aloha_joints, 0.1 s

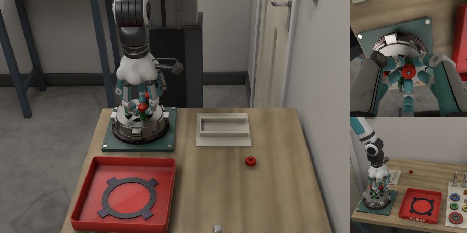R joints 0 35 120 0 26 65, 503 5 951, 0 0 -100, 42 -91 0, 35, tips 0 -25 147, 25 -8 146, 15 20 146, -15 21 147, -22 -7 146. Torso joints 816. Base. Camera 1372 173 1562, -80 -8 -59, -7 100 -5
[-0.008, 0.604, 2.092, 0.007, 0.448, 1.137, 0.22, 0.000, -0.025, 0.147, 0.025, -0.008, 0.146, 0.015, 0.020, 0.146, -0.015, 0.021, 0.147, -0.022, -0.007, 0.146, 0.816, 0.000, 0.000, 0.000]

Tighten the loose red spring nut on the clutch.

[-0.015, 0.568, 2.099, -0.002, 0.475, 1.076, 0.22, 0.000, -0.025, 0.147, 0.025, -0.008, 0.146, 0.016, 0.021, 0.146, -0.015, 0.021, 0.147, -0.027, -0.008, 0.148, 0.816, 0.000, 0.000, 0.000]
